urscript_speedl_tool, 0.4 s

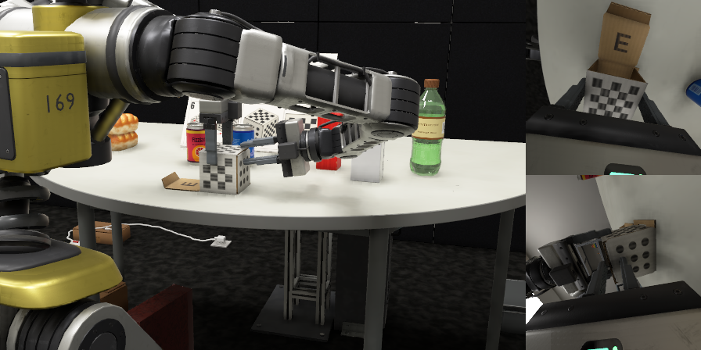R -29 256 1194, -95 18 27, 17 98 -5, 24. L -89 262 1210, 0 100 0, 27 0 96, 86. Base. Camera 338, 0 25 97, 100 -1 0

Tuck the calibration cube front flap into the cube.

speedl(in_tool([0.000, 0.019, -0.078, 0.01, 0.00, 0.01]), a=5) # right
rq_move(124) # right
speedl(in_tool([0.000, 0.000, 0.000, 0.00, 0.00, 0.00]), a=5) # left
rq_move(115) # left
set_base([0.000, 0.000, 0.000])
